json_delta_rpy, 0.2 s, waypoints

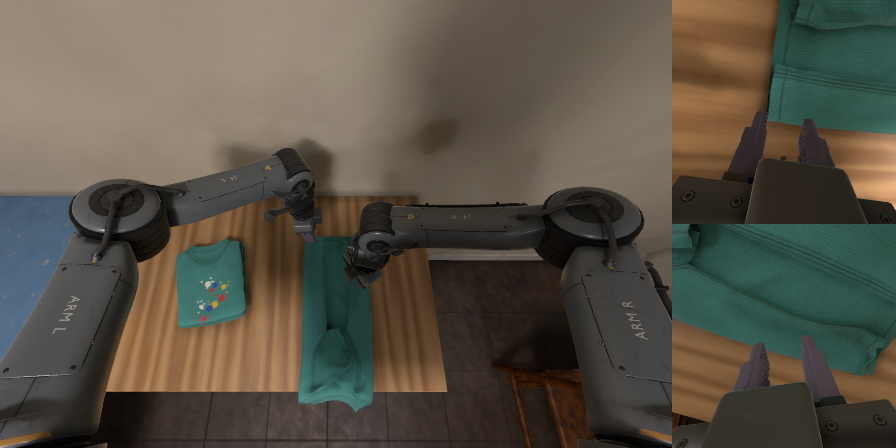R 382 -58 93, -4 7 -100, 84 54 0, 34. L 520 77 82, -9 -8 -99, -100 1 9, 34. Base. Head 0 66. Camera 220 0 816, 41 0 -91, 0 -100 0

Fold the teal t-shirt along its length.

{"right": {"position": {"x": 32.2, "y": -0.9, "z": -7.0}, "rotation": {"roll": -1.1, "pitch": 1.4, "yaw": -7.5}}, "left": {"position": {"x": 1.1, "y": 0.9, "z": -5.0}, "rotation": {"roll": 0.4, "pitch": 0.4, "yaw": 0.1}}}
